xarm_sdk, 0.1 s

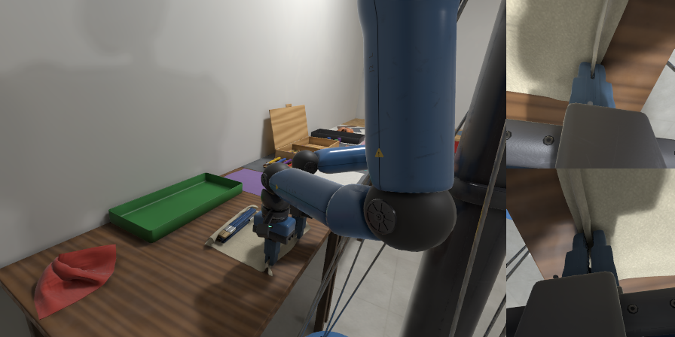R 252 -54 15, 0 0 -100, 100 0 0, 8. L 256 104 16, 0 0 -100, -100 0 0, 2. Base. Camera -2 626 456, 50 -80 -32, -84 -54 4
right.set_servo_cartesian([252.3, -54.1, 14.7, 179.9, -0.2, 90.2])
right.set_gripper_position(71)
left.set_servo_cartesian([256.1, 104.0, 16.2, -179.7, 0.1, -90.0])
left.set_gripper_position(21)
base.move(0.0, 0.0, 0.0)

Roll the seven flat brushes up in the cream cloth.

right.set_servo_cartesian([256.2, -53.4, 27.5, 178.9, -0.1, 90.2])
right.set_gripper_position(66)
left.set_servo_cartesian([260.0, 103.8, 29.0, -178.7, 0.0, -90.0])
left.set_gripper_position(2)
base.move(0.0, 0.1, 0.0)
